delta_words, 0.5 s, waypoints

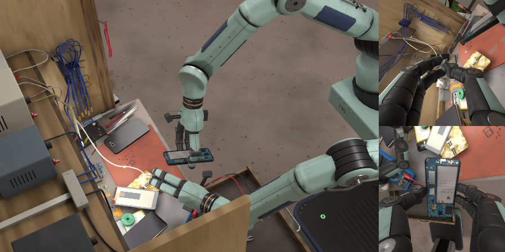R -47 1540 1043, -10 92 -38, -26 34 90, 63, tips 0 -44 176, 15 41 178, -15 41 178. L -138 1500 934, -81 15 56, 37 89 29, 0, tips 0 8 175, 15 -7 177, -15 0 175. Camera 1650, -2 80 60, 100 3 0

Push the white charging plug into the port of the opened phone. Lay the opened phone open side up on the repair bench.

R right 11 up 14 near 23 tipnear 1 ccw 18 tipleft 3 close 14t500537489i500472492m500473494 L up 1t500474486i500530482m500517490
